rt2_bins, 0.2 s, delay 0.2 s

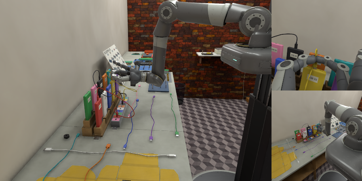R 718 -257 999, 99 8 14, 6 -99 15, 0, tips 0 -14 158, 30 126 156, 0 5 161, -30 126 156. Base. Camera 583 951 1338, 0 -94 -34, -100 1 -1

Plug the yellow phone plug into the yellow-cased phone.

0 128 128 128 128 128 128 255 128 128 128 128 128 128 128 128 128 128 128 128 128 128 128
